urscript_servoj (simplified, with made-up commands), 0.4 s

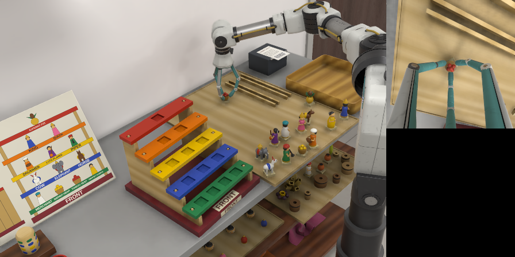R joints 86 63 -97 78 90 -78 -128, 588 -543 40, 0 0 -100, -80 60 0, 28, tips 0 -19 200, 18 11 200, -18 11 200. Torso joints 453. Base. Camera 101 1021 1028, 31 -76 -57, -94 -32 -9
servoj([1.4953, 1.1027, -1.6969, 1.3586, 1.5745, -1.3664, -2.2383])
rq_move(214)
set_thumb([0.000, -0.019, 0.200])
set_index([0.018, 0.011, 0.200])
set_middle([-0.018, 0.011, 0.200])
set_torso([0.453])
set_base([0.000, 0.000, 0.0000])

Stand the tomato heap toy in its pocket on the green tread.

servoj([1.5089, 1.1088, -1.6914, 1.3688, 1.5756, -1.3848, -2.2343])
rq_move(238)
set_thumb([0.000, -0.013, 0.198])
set_index([0.010, 0.006, 0.196])
set_middle([-0.008, 0.005, 0.197])
